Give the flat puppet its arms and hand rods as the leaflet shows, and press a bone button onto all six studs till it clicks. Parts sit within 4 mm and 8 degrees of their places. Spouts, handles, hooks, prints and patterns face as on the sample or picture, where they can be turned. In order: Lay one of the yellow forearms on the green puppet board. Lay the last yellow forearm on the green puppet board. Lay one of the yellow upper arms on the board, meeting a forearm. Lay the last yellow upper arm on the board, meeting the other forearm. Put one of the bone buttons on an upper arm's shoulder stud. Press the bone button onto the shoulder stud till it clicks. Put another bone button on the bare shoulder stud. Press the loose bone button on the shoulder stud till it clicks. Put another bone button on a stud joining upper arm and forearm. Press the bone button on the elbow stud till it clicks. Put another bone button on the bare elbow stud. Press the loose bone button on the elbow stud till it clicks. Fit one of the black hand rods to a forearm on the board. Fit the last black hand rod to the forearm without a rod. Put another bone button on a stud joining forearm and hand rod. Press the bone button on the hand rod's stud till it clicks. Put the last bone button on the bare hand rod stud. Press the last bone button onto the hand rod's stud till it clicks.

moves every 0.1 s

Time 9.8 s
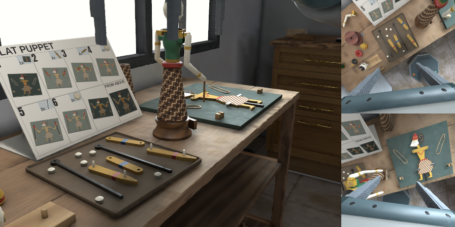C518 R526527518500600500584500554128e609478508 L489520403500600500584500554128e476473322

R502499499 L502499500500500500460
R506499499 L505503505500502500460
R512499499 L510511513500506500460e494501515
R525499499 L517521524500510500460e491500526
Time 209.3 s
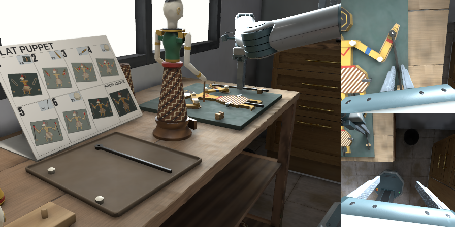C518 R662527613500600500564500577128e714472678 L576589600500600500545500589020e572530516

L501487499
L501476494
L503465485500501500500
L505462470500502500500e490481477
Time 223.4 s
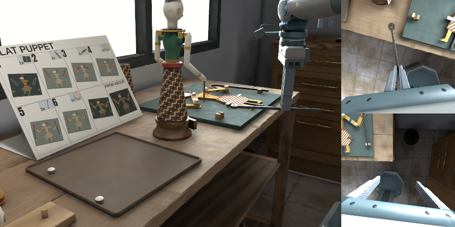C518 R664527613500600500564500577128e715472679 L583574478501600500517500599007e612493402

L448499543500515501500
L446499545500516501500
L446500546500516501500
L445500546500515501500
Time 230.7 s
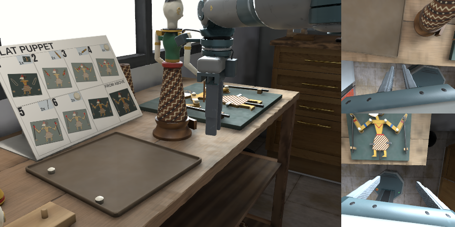C518 R618527555500600500564500577128e672472625 L525575433500600500536500593028e557499356

B499557500
B499551500
B498543500
B499535500
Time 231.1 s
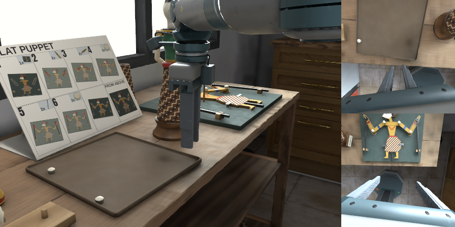C518 R606527540501600500564500577128e658472607 L513575418500600500536500593028e543499339

B499527500
B500518499
B500508500
hold
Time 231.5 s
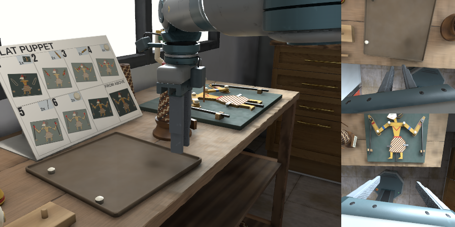C518 R601527534500600500564500577128e653472600 L508575411500600500536500593028e537499332

hold
hold
hold
hold
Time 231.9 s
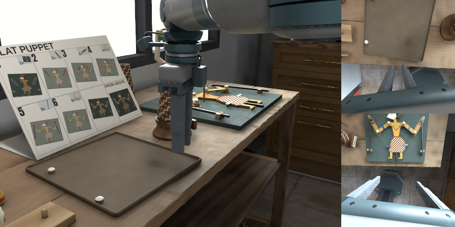C518 R601527534500600500564500577128e653472600 L508575412500600500536500593028e538499332

hold
hold
hold
L489499502500496500500
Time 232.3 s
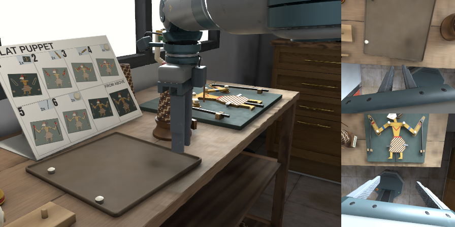C518 R601527534500600500564500577128e653472600 L508575411500600500536500593028e538499332

L475499504500491500500
L459499506500485500500
L449499508500480500500
L442499510500478501500
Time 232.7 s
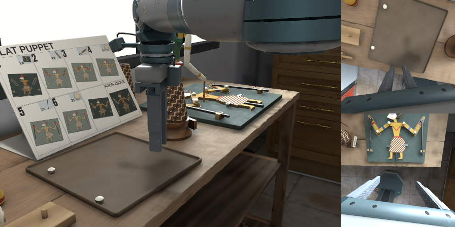C518 R601527534500600500564500577128e653472600 L494575414501600500519500598028e533502337

L439500510500477501500
L438500510500477501500
L438501510500477501500
L438501510500477501500
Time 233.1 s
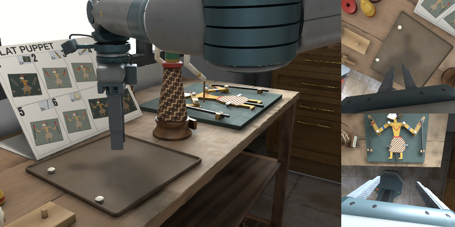C518 R601527534500600500564500577128e653472600 L473575417501600500492500600028e525508347

L438503510499477501500
L437504510499477501500e474514547
L438505510499477501500e474511551
L440508509500477502500e475509552
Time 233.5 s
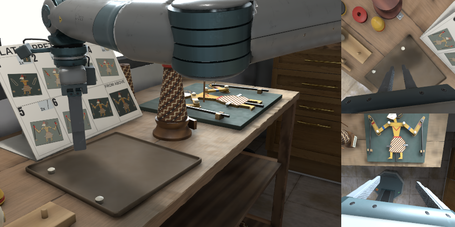C518 R601527534500600500564500577128e653472600 L451577420502600500466500594028e516513362

L445511508500478502500
L457514506500481502500
L471515505499486502500
L484514503499491502500
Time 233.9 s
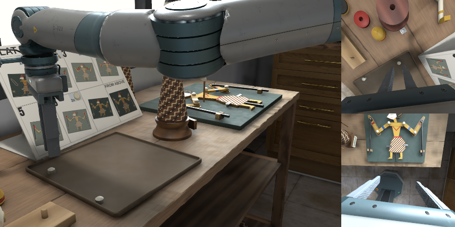C518 R601527534500600500564500577128e653472600 L437583422501600500447500585028e510516377

L494511501
L499508500
hold
L501501500
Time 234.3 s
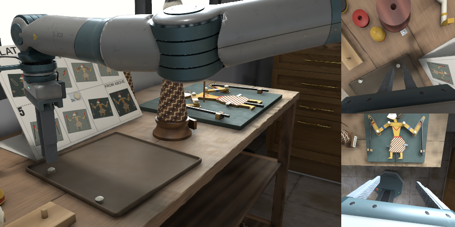C518 R601527534500600500564500577128e653472600 L436585422500600500445500584028e510517379

L501500500
hold
hold
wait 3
L502504500
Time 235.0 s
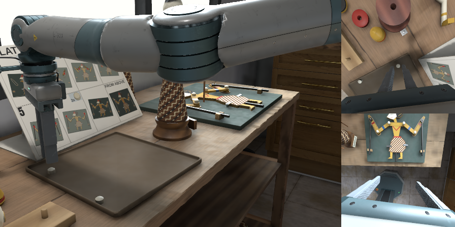C518 R601527534500600500564500577128e653472600 L436586422500600500445500584028e510517379

L502509500
L502515500
L501517500
L501515500
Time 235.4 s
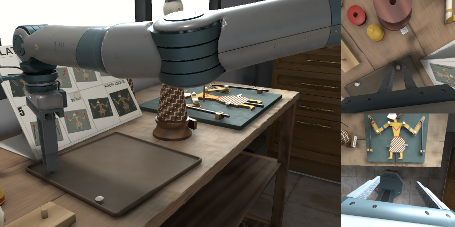C518 R601527534500600500564500577128e653472600 L436591422500600500445500584028e510519379

L501510500
L501505500
hold
hold
hold
